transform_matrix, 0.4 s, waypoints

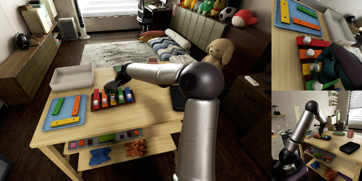R 580 260 68, 0 -1 -100, 43 90 -1, 10, tips 15 29 124, 16 63 125, 6 44 73, -10 40 65, -21 39 58. Camera 26 150 612, 75 -4 -67, -5 -100 0
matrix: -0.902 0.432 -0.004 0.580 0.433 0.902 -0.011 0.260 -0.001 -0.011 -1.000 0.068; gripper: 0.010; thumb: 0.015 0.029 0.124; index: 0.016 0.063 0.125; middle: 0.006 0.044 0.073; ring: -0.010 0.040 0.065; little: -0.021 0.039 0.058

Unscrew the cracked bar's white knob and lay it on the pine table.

matrix: -0.845 -0.535 -0.005 0.581 -0.535 0.845 0.002 0.259 0.003 0.004 -1.000 0.070; gripper: 0.000; thumb: 0.016 0.040 0.121; index: 0.018 0.052 0.122; middle: 0.006 0.044 0.069; ring: -0.010 0.040 0.061; little: -0.020 0.040 0.054
